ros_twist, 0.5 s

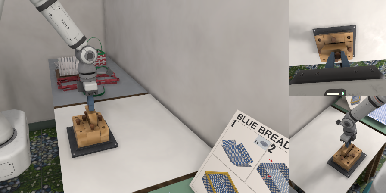R 420 45 160, 0 0 -100, -7 -100 0, 19. Camera 235 -789 579, 43 81 -41, 89 -46 2

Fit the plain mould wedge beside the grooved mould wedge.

twist: {linear: {x: 0.001, y: 0.000, z: -0.024}, angular: {x: 0.00, y: 0.00, z: 0.00}}
gripper: {position: 0.000}
